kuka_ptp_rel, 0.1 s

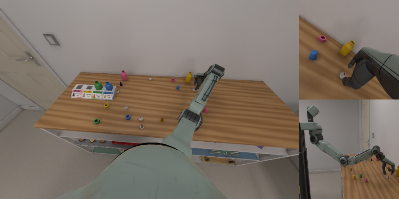R joints 31 52 66 16 -84 -23, 770 -338 56, 0 0 -100, 100 -9 0, 23, tips 20 27 149, 20 86 150, 8 53 90, -13 48 80. Torso joints 542. Base. Head 5 50. Camera 106 6 638, 64 5 -77, 8 -100 0

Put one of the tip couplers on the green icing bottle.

PTP_REL {A1 0.01, A2 -0.20, A3 -0.17, A4 0.01, A5 0.35, A6 -0.10}
GRIP(23.7)
